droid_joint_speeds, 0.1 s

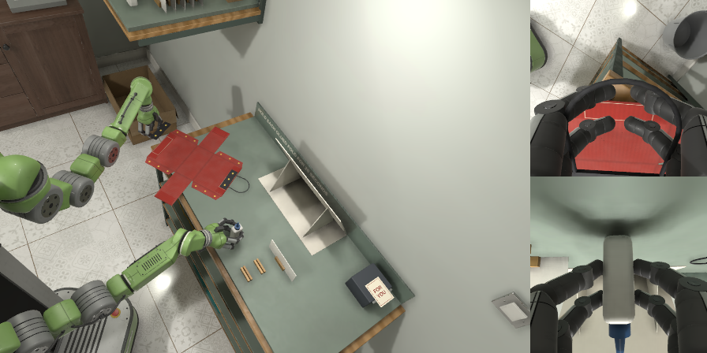R joints -44 36 24 37 2 -48 -65, 661 327 878, 68 49 -55, -59 81 0, 25, tips 19 -20 146, 18 20 146, -18 21 146, -18 -20 147. L joints 76 45 33 29 57 -138 -134, 238 767 880, 6 -4 -100, 36 93 -2, 14, tips 18 19 144, 18 -11 143, -18 -11 141, -18 14 142. Torso joints 615. Base. Camera 620 -268 2108, 9 58 -81, 99 5 15

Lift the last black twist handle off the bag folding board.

[0.00, 0.02, -0.06, -0.04, -0.04, 0.09, 0.00, 0.92, 0.000, 0.000, 0.000, 0.000, 0.000, 0.000, 0.000, 0.000, 0.000, 0.000, 0.000, 0.000, 0.00, 0.00, 0.01, 0.00, 0.00, 0.00, 0.00, 0.92, 0.000, 0.004, 0.012, 0.000, 0.000, 0.000, 0.000, 0.000, 0.000, 0.000, 0.000, 0.000, 0.000, 0.000, 0.000, 0.00]
